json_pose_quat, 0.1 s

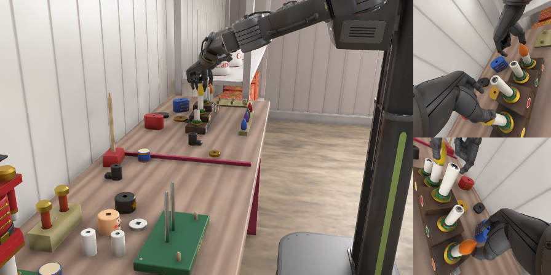R 591 -328 108, 0 0 -100, 86 50 0, 24, tips 11 14 104, 12 65 106, 5 37 62, -8 34 55, -18 33 50. L 577 -158 148, 0 0 -100, -87 50 0, 27, tips 15 -12 105, 13 -65 106, 5 -37 62, -8 -34 55, -18 -33 50. Base. Camera 249 1355 507, 18 -92 -34, -98 -19 1
{"right": {"position": [0.591, -0.328, 0.108], "rotation": [0.001, -0.499, -0.867, 0.001], "gripper": 0.024, "thumb": [0.011, 0.014, 0.104], "index": [0.012, 0.065, 0.106], "middle": [0.005, 0.037, 0.062], "ring": [-0.008, 0.034, 0.055], "little": [-0.018, 0.033, 0.050]}, "left": {"position": [0.577, -0.158, 0.148], "rotation": [0.000, -0.501, 0.866, -0.001], "gripper": 0.027, "thumb": [0.015, -0.012, 0.105], "index": [0.013, -0.065, 0.106], "middle": [0.005, -0.037, 0.062], "ring": [-0.008, -0.034, 0.055], "little": [-0.018, -0.033, 0.050]}, "base": [0.000, 0.000, 0.000]}

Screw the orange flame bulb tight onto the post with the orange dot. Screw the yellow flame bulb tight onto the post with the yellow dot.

{"right": {"position": [0.585, -0.329, 0.108], "rotation": [0.001, -0.499, -0.867, 0.000], "gripper": 0.027, "thumb": [0.014, 0.011, 0.105]}, "left": {"position": [0.574, -0.153, 0.148], "rotation": [0.000, -0.500, 0.866, -0.001], "gripper": 0.028, "thumb": [0.011, -0.010, 0.105]}}
